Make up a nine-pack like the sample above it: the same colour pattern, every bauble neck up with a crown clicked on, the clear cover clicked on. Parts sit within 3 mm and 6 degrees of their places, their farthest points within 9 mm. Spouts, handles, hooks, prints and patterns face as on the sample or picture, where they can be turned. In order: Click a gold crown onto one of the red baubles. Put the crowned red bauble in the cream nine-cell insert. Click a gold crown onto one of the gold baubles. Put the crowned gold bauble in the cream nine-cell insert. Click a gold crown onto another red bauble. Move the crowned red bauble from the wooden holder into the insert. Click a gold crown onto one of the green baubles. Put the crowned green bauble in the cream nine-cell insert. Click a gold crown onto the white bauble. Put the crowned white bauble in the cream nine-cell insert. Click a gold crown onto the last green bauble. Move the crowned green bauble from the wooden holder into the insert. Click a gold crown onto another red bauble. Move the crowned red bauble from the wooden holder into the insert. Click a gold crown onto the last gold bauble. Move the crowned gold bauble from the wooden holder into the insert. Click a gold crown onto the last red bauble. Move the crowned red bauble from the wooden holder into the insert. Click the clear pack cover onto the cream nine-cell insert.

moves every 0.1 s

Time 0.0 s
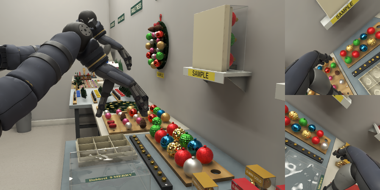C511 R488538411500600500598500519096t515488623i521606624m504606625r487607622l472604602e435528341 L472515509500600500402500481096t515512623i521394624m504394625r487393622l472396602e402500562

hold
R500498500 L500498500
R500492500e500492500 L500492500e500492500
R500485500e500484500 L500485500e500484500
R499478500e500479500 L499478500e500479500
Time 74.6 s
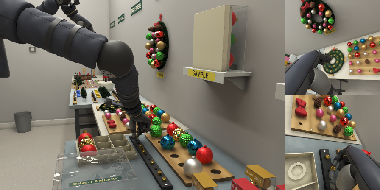C511 R496589500500600500537500593003t517533606i518559607m507543571r490540563l479540556e485503406 L427485570500600500428500430096t515512623i521394624m504394625r487393622l472396602e339470577

R521475512m500500497
R530474518r500501498l500501499
R534476522t500502499
R534478522
R531482519
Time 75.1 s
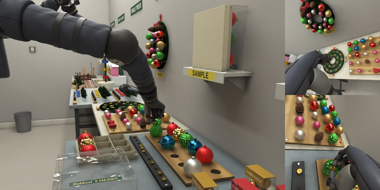C511 R512576510500600500537500593002t517534606i518559608m507543569r490541561l479541555e488495415 L427485570500600500428500430096t515512623i521394624m504394625r487393622l472396602e339470577

R521492512
R511502506
R504505502
R501503500
R500501500
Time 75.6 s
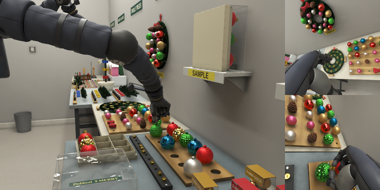C511 R517576513500600500537500593002t517534606i518559608m507543569r490541561l479541555e488496420 L427485570500600500428500430096t515512623i521394624m504394625r487393622l472396602e339470577

Re501497502
hold
hold
R499504500
R499507500
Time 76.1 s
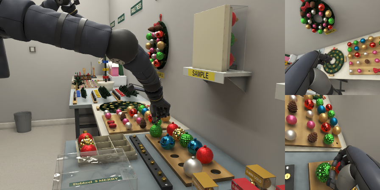C511 R516577513500600500537500593002t517534606i518559608m507543569r490541561l479541555e488495420 L427485570500600500428500430096t515512623i521394624m504394625r487393622l472396602e339470577

R500508500
R501506500
hold
hold
hold
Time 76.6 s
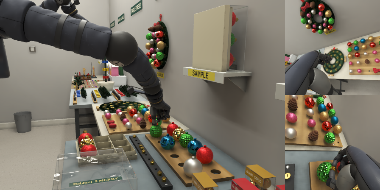C511 R517579513500600500537500593002t517534606i518559608m507543569r490541561l479541555e487496421 L427485570500600500428500430096t515512623i521394624m504394625r487393622l472396602e339470577

Rt500501500
Rt500500499i500499500
Rt500498500i500502500
Rt500497500i500503500
hold
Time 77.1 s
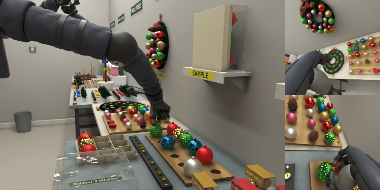C511 R517580513500600500537500593006t517531606i518561608m507543569r490541561l479541555e487496421 L427485570500600500428500430096t515512623i521394624m504394625r487393622l472396602e339470577

Rt500499500i499502500m500500501r500500501l500500501
R500497500m500500503r500500502l500499502
R500492500i500501500m500500504l500499503
R500488500t500500501m499500504r500500502
R500488499r500500502
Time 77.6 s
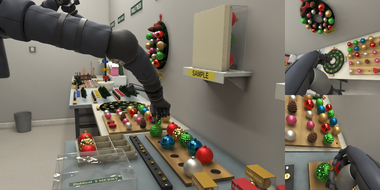C511 R517576513500600500537500593007t517531606i518563608m506543573r490541563l478540558e488495420 L427485570500600500428500430096t515512623i521394624m504394625r487393622l472396602e339470577

R500491500500507500500r500500502l501500501
R500496500500519500500r500500502e499506498
R500500499499528500500l500500501e497512500
R501500499500533500500
R501499501501534500500
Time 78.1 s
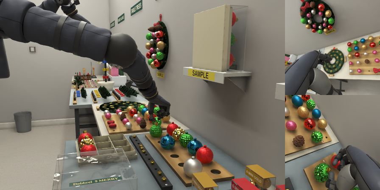C511 R517574512500600500572500569007t517531607i518563608m506543574r490541566l478540559e487498420 L427485570500600500428500430096t515512623i521394624m504394625r487393622l472396602e339470577

R500499501500533500500
R499500501500525500500
R499500501500512499500
hold
hold
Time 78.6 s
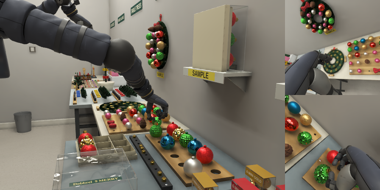C511 R517574513500600500589500546007t517531607i518563608m506543574r490541566l478540559e486501424 L427485570500600500428500430096t515512623i521394624m504394625r487393622l472396602e339470577

Rt500504500i500496500
Rt500505500i500495500
Ri500495500
Ri501495500
Rt500501500i501495500
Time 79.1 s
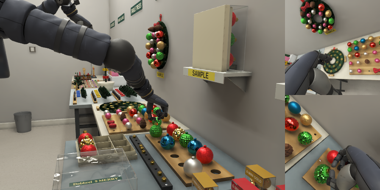C511 R517574513500600500589500546000t517536607i519557608m506543574r490541566l478540559e486501424 L427485570500600500428500430096t515512623i521394624m504394625r487393622l472396602e339470577

Rt500501500i501495500
Rt500502500i500495500
Rt500503500
R500501500t500503499i500498499
R500504500t500504499
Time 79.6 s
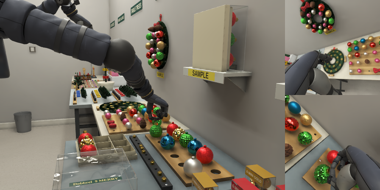C511 R517575513500600500589500546000t517539607i519552608m506543574r490541566l478540559e486501424 L427485570500600500428500430096t515512623i521394624m504394625r487393622l472396602e339470577

R500508499t500505499
R500510499t500501499i500498499
R501512499t501503498i501494497m500501499r500500498l501500499
R501516498t501504498i501493496m500500497r500500497l501500497
R501519498499500501500t501502500i501496498e498504504
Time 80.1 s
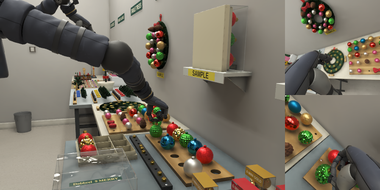C511 R517577513501600501589498546000t517541603i519552606m506543572r490541563l479540557e485503425 L426485569500600500428500430096t515512623i521394624m504394625r487393622l472396602e339470577

R500519498m500500497r500500498l500500498
Rt501502502
hold
Ri500496500
R500515498
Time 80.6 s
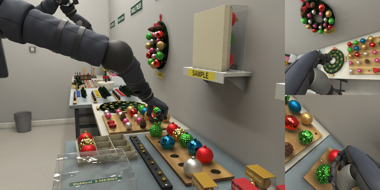C511 R517577513501600501589499546000t517541602i519552606m506543569r490541562l479540556e485502425 L426485569500600500428500430096t515512623i521394624m504394625r487393622l472396602e339470577

R500508498t501498504i500501501m500500501r500500501l500500501
R500501498t501491506i499508502m500500502r500500502l500500502
R500496499t501488503i498514501r500499503l501499503
R500493499t500487504m500500502r500500502l500500502
R499494499t500489503i499507500m500500502r500500502
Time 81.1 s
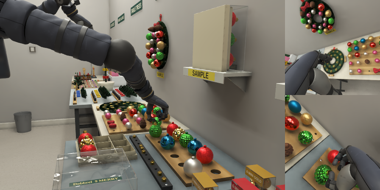C511 R517576513500600500589500546008t517531606i518564608m506543571r490540565l479539559e486501425 L427485570500600500428500430096t515512623i521394624m504394625r487393622l472396602e339470577

R500495499t500495501m500500502l500500501
Rt500499500m500500502
R500500500t500501499
hold
Rt500501500
R499500500500499500500
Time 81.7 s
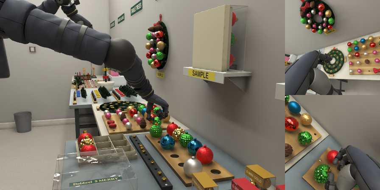C511 R517575513500600500589500546012t517527606i518566608m506543574r490540566l479539560e486501424 L427485570500600500428500430096t515512623i521394624m504394625r487393622l472396602e339470577

R499502499500494500500
R499504499500488500500
R499506499500486500500
R499508499500488500500
R500510499500493500500
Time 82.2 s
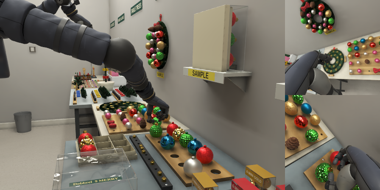C511 R516577512500600499579500561012t517528607i518566608m506543574r490540566l479539560e486501422 L427485570500600500428500430096t515512623i521394624m504394625r487393622l472396602e339470577

R500510500
R499506501
R499502501
hold
hold
Rt500505500i500495500
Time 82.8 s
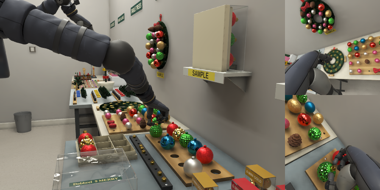C511 R516580512500600500578500563012t517528607i518566608m506543574r490540566l479539560e485502422 L427485570500600500428500430096t515512623i521394624m504394625r487393622l472396602e339470577

hold
Ri501495500
Ri501495500
Rt500501500i501495500
Rt500502500i500495500
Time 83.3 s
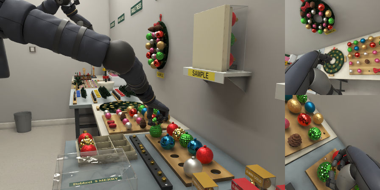C511 R516580512500600500578500563003t517532607i519558608m506543574r490540566l479539560e485502422 L427485570500600500428500430096t515512623i521394624m504394625r487393622l472396602e339470577

Rt500499499i500499499
Rt500501498i500499498m500500498r500500498l500500498
R499497499m500500497r500500497l501500497
R498490499t500503499i500497499m500500497
R488485496m500500497r500500497l501501498e504490491
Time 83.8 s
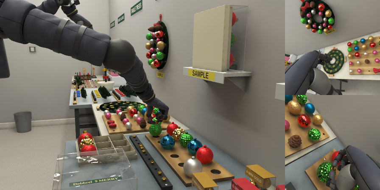C511 R515577512500600500578500563002t517533606i518558608m506543571r490540563l479539557e486502421 L427485570500600500428500430096t515512623i521394624m504394625r487393622l472396602e339470577

R471487490501499500500r500501498l500501498
R457491485501499499500m500501498
R450494482r500501499
R449494482500499499500
R448494482500499499500e499501486
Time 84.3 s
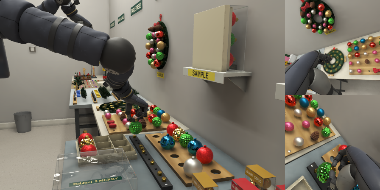C511 R492573503502600501577498564002t517534606i518558608m506544568r490541561l479540555e486501411 L427485570500600500428500430096t515512623i521394624m504394625r487393622l472396602e339470577

R448494483501499499500
R448495483
R448496482500499500500
R450497483e496509501
R460499486e497508504
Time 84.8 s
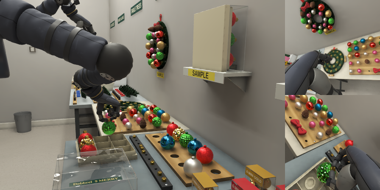C511 R465570493503600502576496565002t517534606i518558608m506544568r490541561l479540555e485505407 L427485570500600500428500430096t515512623i521394624m504394625r487393622l472396602e339470577

R474503492500500500500
R487505496
R495505498
hold
hold
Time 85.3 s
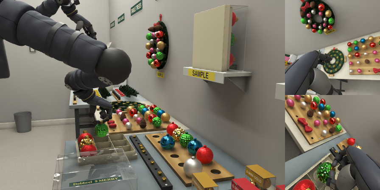C511 R460572492503600502576496565002t517534606i518558608m506544568r490541561l479540555e484508408 L427485570500600500428500430096t515512623i521394624m504394625r487393622l472396602e339470577

hold
R500507501500500499500
R500515501501501498500
R499518500
R500516500501501499500
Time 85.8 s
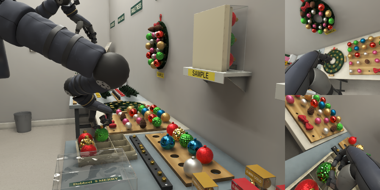C511 R460578492505600503577494564002t517534606i518558608m506544568r490541561l479540555e482511409 L427485570500600500428500430096t515512623i521394624m504394625r487393622l472396602e339470577

R500510500
hold
hold
R500501500
hold
R499502500
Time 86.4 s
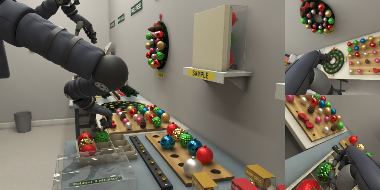C511 R460580492505600504577493564002t517534606i518558608m506544568r490541561l479540555e481512409 L427485570500600500428500430096t515512623i521394624m504394625r487393622l472396602e339470577

R499502500
hold
hold
hold
Rt500501500i500498499
Rt499500500i500499500
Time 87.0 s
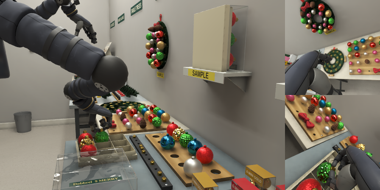C511 R459580492505600504577493564003t517534606i518558608m506544568r490541561l479540555e481512409 L427485570500600500428500430096t515512623i521394624m504394625r487393622l472396602e339470577

Rt500498500i500502500
Rt500497500i500503500
Rt500495501i499504499
Rt500496500i499505500m500500502r500500501l500500501
Rt500499500m500499504r500500502l500500502
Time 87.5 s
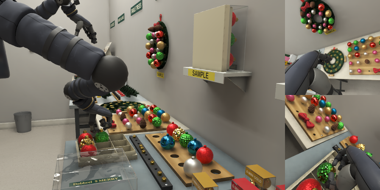C511 R459580492505600504577493564010t517528607i518563608m506544569r490541561l479540555e481512409 L427485570500600500428500430096t515512623i521394624m504394625r487393622l472396602e339470577

Rm500499504r500499503
Rm500500503r500499503l500500502
Rm500500502
Rr499500502l500500501
Rm500500501l500500501
Rr500500501
R500500499500498500500t501505500i501495500l501499501
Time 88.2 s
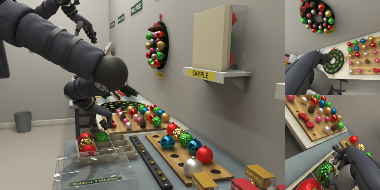C511 R459580492505600504577493564010t517529607i517565608m506543574r490540566l478540559e481512409 L427485570500600500428500430096t515512623i521394624m504394625r487393622l472396602e339470577

R500500497500496500500
R500500497500495500500t500504500i501494500
Ri501494500
Ri500499500
Rt500499498i500498498m500500499r500500499l500500499
